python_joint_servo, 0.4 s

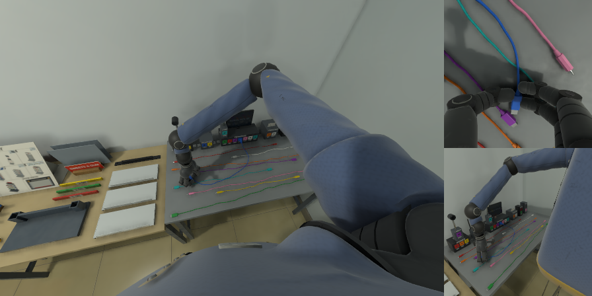R joints 86 9 -122 102 -59 -12 48, 605 75 782, 2 0 -100, -69 72 -2, 6, tips 0 -17 158, 15 9 159, -15 13 159. Torso joints 815. Base. Head -12 50. Camera 133 -19 1626, 62 -13 -77, -21 -98 0
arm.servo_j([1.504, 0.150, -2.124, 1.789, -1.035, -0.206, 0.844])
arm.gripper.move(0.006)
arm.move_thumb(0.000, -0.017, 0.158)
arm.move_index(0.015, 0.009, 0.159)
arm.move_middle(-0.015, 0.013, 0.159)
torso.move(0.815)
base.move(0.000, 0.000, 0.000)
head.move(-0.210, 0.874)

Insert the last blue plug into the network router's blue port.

arm.servo_j([1.558, 0.211, -2.074, 1.842, -1.068, -0.166, 0.990])
arm.gripper.move(0.000)
arm.move_thumb(0.000, -0.001, 0.149)
arm.move_index(0.015, -0.004, 0.152)
arm.move_middle(-0.015, -0.001, 0.152)
